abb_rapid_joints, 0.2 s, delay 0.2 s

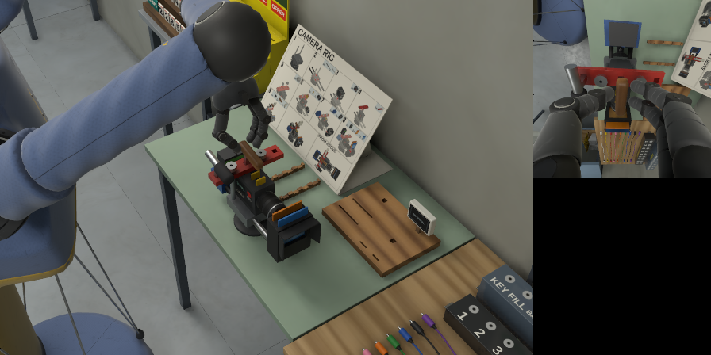R joints 127 12 -110 121 -73 22 173, 593 24 248, 11 -16 -98, 93 36 4, 25, tips 0 -25 176, 15 23 178, -15 23 179. Torso joints 627. Base. Camera 406 -1204 1342, 14 70 -70, 98 -20 -1
MoveAbsJ [127.4,12.0,-109.9,121.0,-73.3,22.1,173.4], vmax, fine, tool0;
g_MoveTo 24.8;
Set_thumb [0.0,-24.5,176.2];
Set_index [15.2,22.8,178.4];
Set_middle [-15.2,22.8,178.5];
Set_torso [627.2];
Set_base [0.0,0.0,0.0];

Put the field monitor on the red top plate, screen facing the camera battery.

MoveAbsJ [131.0,11.5,-112.5,120.8,-69.8,24.4,173.1], vmax, fine, tool0;
g_MoveTo 34.4;
Set_thumb [0.0,-29.5,176.2];
Set_index [15.2,27.8,178.4];
Set_middle [-15.2,27.8,178.5];
